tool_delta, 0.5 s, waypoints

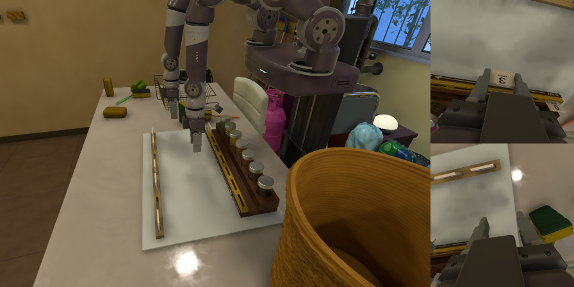R -170 461 967, 0 100 0, -24 0 97, 59. L -56 482 745, 0 100 0, -24 0 97, 48. Base. Camera 582, 2 54 84, 100 -3 0

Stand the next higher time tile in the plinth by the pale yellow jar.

R500501500500501500500 L423595509500500500498 B500500500
